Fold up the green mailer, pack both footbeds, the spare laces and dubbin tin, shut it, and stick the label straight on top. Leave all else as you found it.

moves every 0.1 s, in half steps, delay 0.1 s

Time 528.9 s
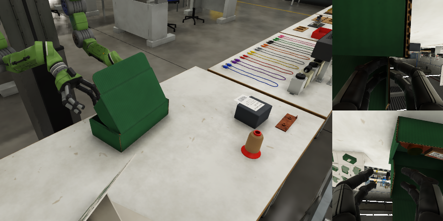C537 R430623419566558453548516586062t518461646i518539647m482539647r482461646e324612483 L487637472579524444558501582000t518508646i518495645m482494646r482507646e386615565

R480472477489480531500
R480470477489480531500
R479470475491478530500
R479470475493476528500
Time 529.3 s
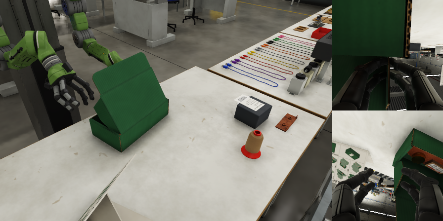C537 R426618414559568457529531590062t518461646i518539647m482539647r482461646e330608480 L487637472579524444558501582000t518508646i518495645m482494646r482507646e386615565

R480470477493474528500
R482470479493474528500
R488470479493476530500
R497470480493476530500
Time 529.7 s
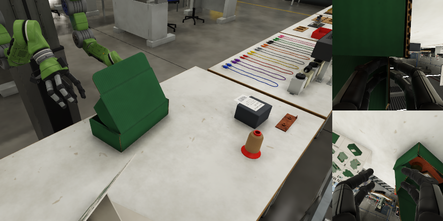C537 R422612409552577463506540592062t518461646i518539647m482539647r482461646e337604475 L487637472579524444558501582000t518508646i518495645m482494646r482507646e386615565

R507470483494472527500
R514470485496472525500
R523470486498472524500
R528468488498470524500
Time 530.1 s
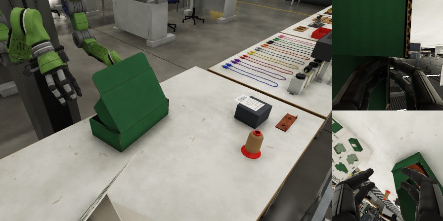C537 R424607406543585469481542589062t518461646i518539647m482539647r482461646e346597467 L487637472579524444558501582000t518508646i518495645m482494646r482507646e386615565

R528470488496470525500
R528470488498470524500
R528470490500470523500
R528468488501470521500
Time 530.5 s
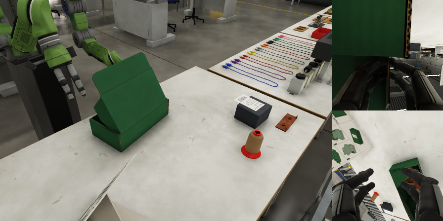C537 R430601403533591476455537581062t518461646i518539647m482539647r482461646e357587460 L487637472579524444558501582000t518508645i518495645m482494646r482507646e386615565

R528468488501468521500
R528470488500468519500 Lr500472483
R528470488502468518500
R532472500502472518500
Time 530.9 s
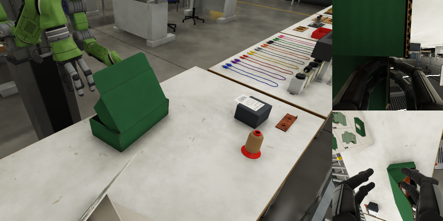C537 R435595401524596484433528569062t518461646i518539647m482539647r482461646e366574453 L487637472579524444558501582000t518508645i518495645m482494646r482507646e386615565

R539474516501476515500
R550482542501484510500
R562488570
R568492589500498500500
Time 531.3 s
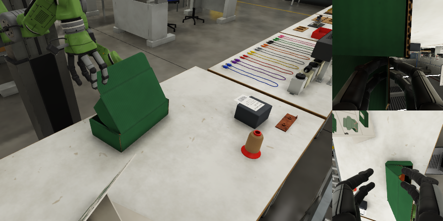C537 R444591406516598488421520558062t518461646i518539647m482539647r482461646e375564450 L487637472579525444558501582000t518508645i518495645m482494646r482507646e386615565

R571492596
R571492596
R573494596
R572496594 Lt500479487
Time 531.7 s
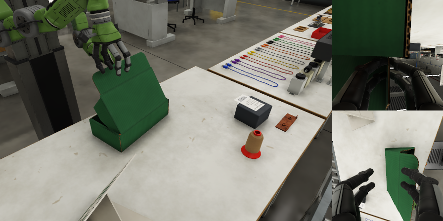C537 R459590425516598488421520558062t518461646i518539647m482539647r482461646e383563457 L487637472579524444558501582000t518508645i518495645m482494646r482507646e386615565

R571498592
R569510591
R564526590
R541532577
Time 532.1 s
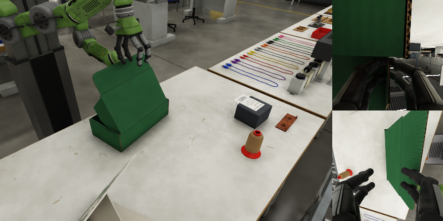C537 R474591444516598488421520558062t518461646i518539647m482539647r482461646e394561464 L487637472579524444558501582000t518508645i518495645m482494646r482506646e386615565

R503526552
R474520530502500499500
R467520520503500503500
R472524516504500505500
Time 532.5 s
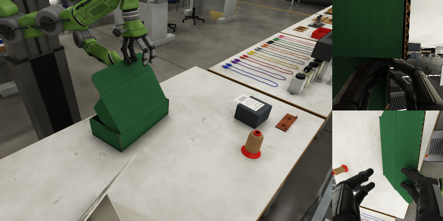C537 R475596455516598488421520558061t518461646i518538647m482539647r482461646e395565470 L487637472579524444558501582000t518508645i518495645m482494646r482506646e386615565

R475530515504500507500
R477536514506500506500
R481540513506500506500i500502500
R485546507504500507500i500504500m500503500
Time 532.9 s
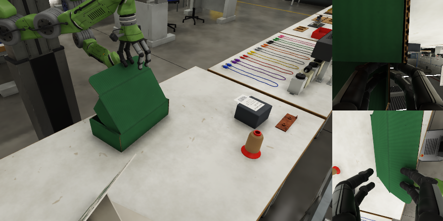C537 R470602458512599492420515559059t518461646i518536646m482537646r482461646e392568471 L487638473579524444558501582000t518508645i518495645m482494646r482506645e386615565

R489548504504500507500m500504500
R494552500504500507500i500505501
R497550499504500505500i500505501m500504501 Li501526484m501529482r501473484
R501546496500500500500m500504501
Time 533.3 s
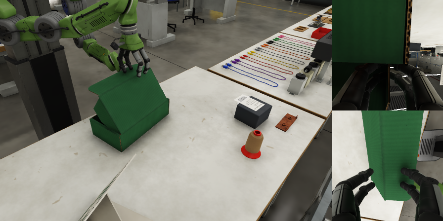C537 R469610459507600495420508559060t518461646i518537646m482537646r482461646e392571470 L487637472579523444558501582000t518508645i518495645m482494646r482506645e386615565

R502540495494500494500i500505501m500504501
Ri500503501m500504501
R496504499499500498500i500499500
R494492500503500501500i500497499m500501501
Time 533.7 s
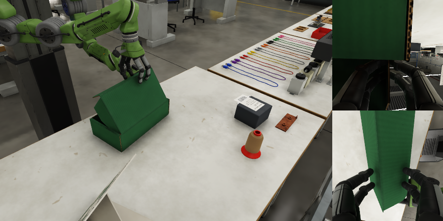C537 R470616458509599494420511559065t518461646i518542647m482542646r482461646e391576470 L487637472579524444558501582000t518508645i518495645m482494646r482506646e386615565

R496494499501500502500i500497500m500499501
Ri500497500m500497500
Ri500497500
Ri500496500m500496499
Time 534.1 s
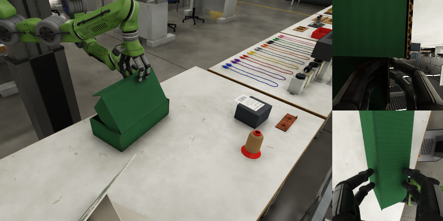C537 R469615459507600495420509559063t518461646i518541646m482542647r482461646e392575470 L487637472579524444558501582000t518508645i518495645m482494646r482507646e386615565

Rm500496499 Lt500489494i500514493m500516492r500485493
Ri500496500m500495499 Lt501500500i500501500m500501500r500499500
Rm500496500 Lt500501500i500499500m500499500r500501500
Ri500496500 Lt500501500i500498500m500499500r500501500
Lt500501499i500498499m500498499r500501499
Rm500497500 Lt500501499i500497500m500498499r500502499
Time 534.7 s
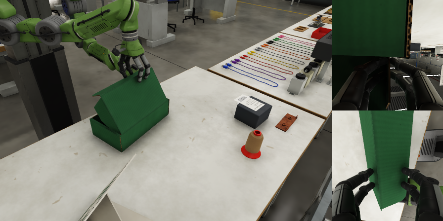C537 R469615459507600495420509559062t518461646i518539646m482539646r482461646e392575470 L487637472579524444558501582002t518511646i518493645m482492646r482509647e386615565

Lt500509500i500489501m500490500r500510500
Lt500517501i500484502m500484501r500517500
Lt500521501i500480501m500480501r500519500
Li500483500m500483500r500516500
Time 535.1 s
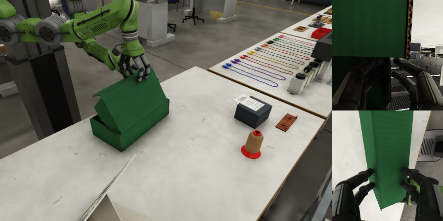C537 R469615459507600495420509559062t518461646i518539646m482539646r482461646e392575470 L487637472579524444558501582026t518523646i518482646m482481646r482521646e386615565

Lt500506500m500489500
Li500494500
Rm500497500
Rm500497500
Rm500497501 L484498510504500507500
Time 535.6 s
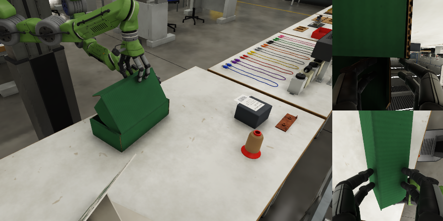C537 R469615459507600495420509559062t518461646i518539646m482539646r482461646e392575470 L487637472579524444558501582049t518533646i518468646m482467647r482533646e386615565

L461496528515500518500
L448496539522500526500
L454494533523500530500
Rm500498500 L465496522524500532500
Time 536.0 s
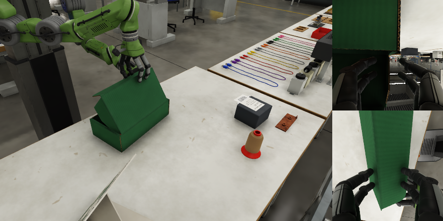C537 R470615458507600495420509559060t518461646i518538647m482538647r482461646e392575470 L481637477576537447557501582050t518533646i518467647m482467647r482533646e383611569

R499502496i500501500 L474496517524500532500
Ri500502500m500499500 L483496518523504530500
Ri500502500 L495494523524512528500
Ri500502500 L506492525525518523500
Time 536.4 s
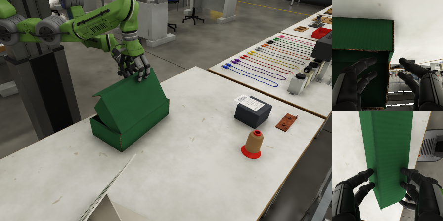C537 R469615458507600495420509559060t518461646i518538646m482538647r482461646e392575470 L475637482565560454558500582050t518533646i518467647m482467647r482533646e383608568

L517492524524520521500
L521492525524522521500
Rm500499499 L523492524524522521500
L523490524526522521500
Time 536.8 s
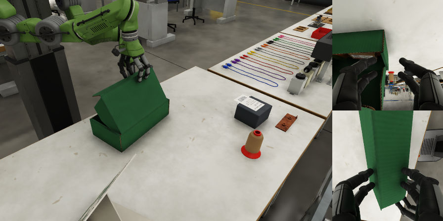C537 R469615458507600495420509559062t518461646i518539646m482539647r482461646e392575470 L477636487548577457569498573050t518533646i518467647m482467647r482533646e388605561

L523492524526522521500
Rm500499500 L521492525524522521500
L520492523524522521500
Ri500499500 L518492517521526518500
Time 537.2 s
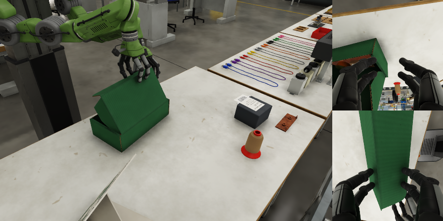C537 R470615458507600495420509559062t518461646i518540646m482539646r482461646e392575470 L482635492529589465580497560050t518533646i518467647m482467647r482533646e400601553

L516496509516530509500
L511500502510534503500
Rm500498501 L508502497506536500500
Ri500499501 L506502492504538499500
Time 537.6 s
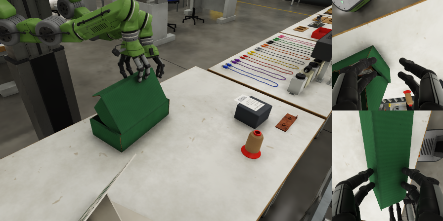C537 R470615458507600495420509559062t518461646i518540646m482539646r482461646e391575470 L485635495515594471591498542050t518533646i518467647m482467647r482533646e410597548

L505502490503538497500
L508504491503538497500
L508502491503536497500
L508502491503538497500
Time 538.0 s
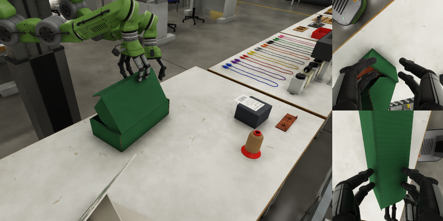C537 R469615458507600495420509559062t518461646i518539647m482539647r482461646e391575470 L486636493508595470599496516050t518533646i518467647m482467647r482533646e415596546

Ri500500499 L506502492503538497500
L506502492503538497500
L506504492503538497500
L506504492503538497500
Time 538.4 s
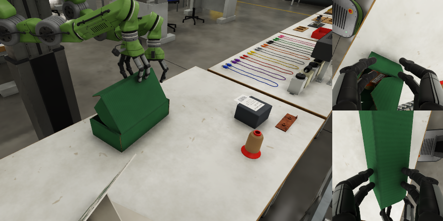C537 R469615458507600495420509559062t518461646i518539646m482539647r482461646e391575470 L488637491502596471599494489050t518533646i518467647m482467647r482533646e420595543

L508502491503536497500
L508502491504538499500
L508502491503538497500
L502504487501536497500
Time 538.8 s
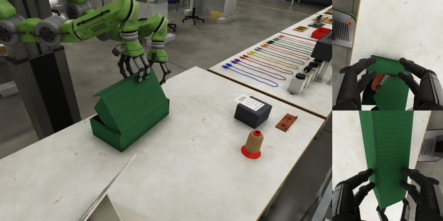C537 R469615458507600495420509559062t518461646i518539646m482539647r482461646e391575470 L490638490496596473592494462050t518533646i518467647m482467647r482533646e425594541

Rm500498499 L495504480501532497500
L487512473501522497500
L476524466502510499500
Rm500498500 L477534470
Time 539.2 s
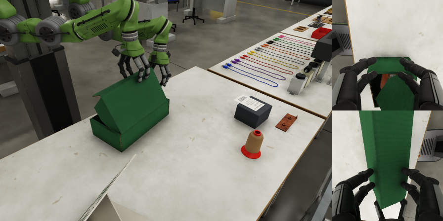C537 R470615458507600495420509559062t518461646i518539646m482539646r482461646e391575470 L490639486492597476582493443050t518533646i518467647m482467647r482533646e428593538

L485542482
Ri500500501 L494534496
L494534500
Lm500499504
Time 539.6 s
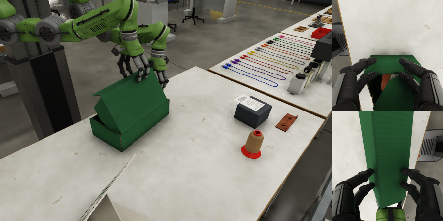C537 R469614459507600495420509559062t518461646i518539646m482538646r482461646e392575470 L487644482491597476581493442050t518533646i518467647m482468643r482533646e428595536

Lm500498505
Rm500500501
R504510494 Lm500497506
R508518491501498502500 Lm500497506
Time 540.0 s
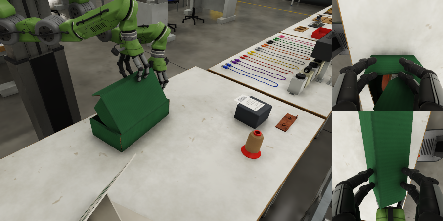C537 R469614459507600495420509559063t518461646i518540647m482538646r482461646e392575470 L487644482489596475581494441050t518533646i518467647m482468643r482533646e429595536

R513526487 L495528498502498495500m500497507
R514530487501500502500 L495530498
R514530487
R513530487i500498499 Lm500496506
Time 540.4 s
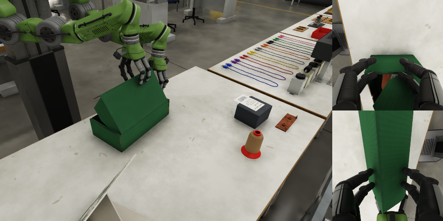C537 R471618458506600495419508559063t518461646i518540647m482540647r482461646e394575469 L487643482489596475581494441050t518533646i518467647m482468645r482533646e429594536

R506532492496500495500
R494538500489500487500m500498500 Lm500495505
R485540507484500478500e440560523 Lm500495505
R482536510483500476500 Lm500495505
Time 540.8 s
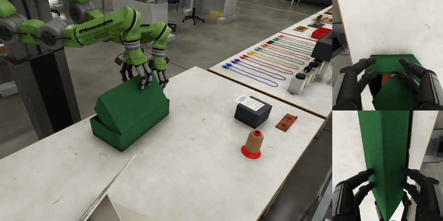C537 R471623457509599493420512559062t518461646i518539646m482540647r482461646e392580470 L487643482489596475581494441050t518533646i518467647m482468646r482533646e429594536

R484534510483500476500m500498500
R485536507482500477500i500499501r500501501 Lm500494504
R491530503485500480500m500498500 Lm500493504
hold
